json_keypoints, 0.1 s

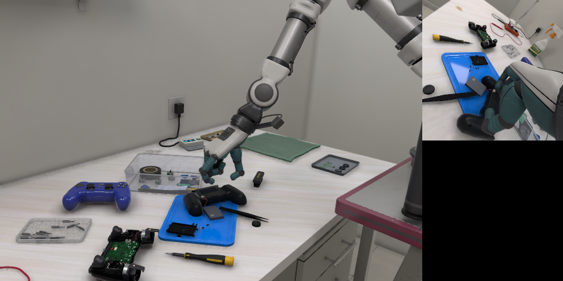R 642 300 59, 0 0 -100, 24 97 0, 29, tips 16 16 107, 16 77 107, 6 44 74, -10 40 66. Camera 69 891 427, 69 -66 -30, -68 -73 4
{"arm": {"points": [642.2, 300.8, 179.2, 635.9, 276.4, 59.3, 647.6, 324.2, 59.1], "thumb": [16.2, 16.5, 106.9], "index": [16.0, 77.4, 107.3], "middle": [5.9, 43.8, 73.9], "ring": [-10.2, 40.1, 66.0]}}

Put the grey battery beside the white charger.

{"arm": {"points": [637.8, 310.8, 170.9, 632.4, 286.1, 51.1, 642.1, 334.4, 50.8], "thumb": [16.2, 16.8, 107.1], "index": [16.5, 76.9, 107.6], "middle": [5.9, 43.8, 74.0], "ring": [-10.2, 40.1, 66.1]}}
